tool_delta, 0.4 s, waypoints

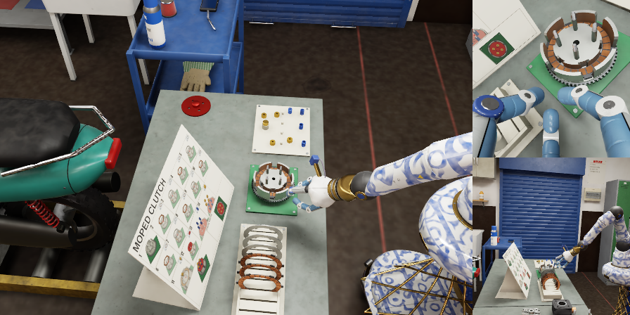R 156 1093 785, -61 69 39, 79 58 21, 18, tips 0 -17 147, 14 8 147, -15 8 146. Base. Camera 1212, -1 76 65, 100 1 0

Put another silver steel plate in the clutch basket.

R462463479484479543499i501500500m500500500 B500500500
